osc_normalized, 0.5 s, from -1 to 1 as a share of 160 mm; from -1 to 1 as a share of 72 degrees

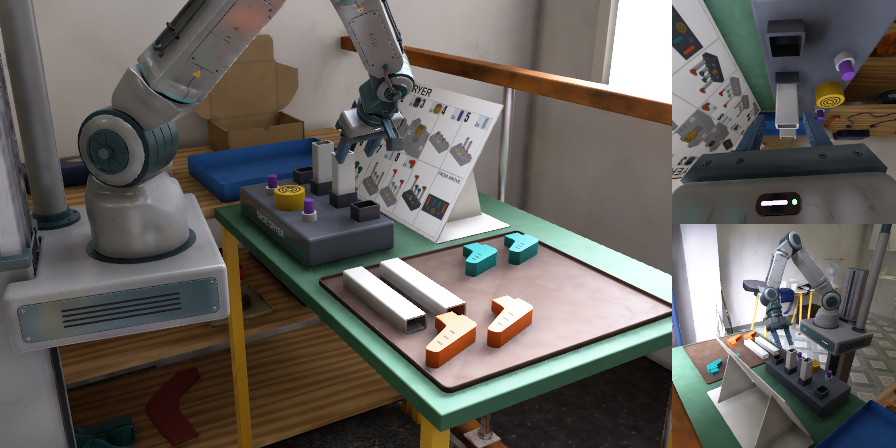R 484 205 183, -7 64 -77, -98 -18 -6, 54. Base. Camera 37 -1063 560, 28 89 -36, 95 -31 -2

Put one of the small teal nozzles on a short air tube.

[0.196, -0.272, -0.016, -0.254, -0.239, 0.158, 0.01, 0.000, 0.000, 0.000]
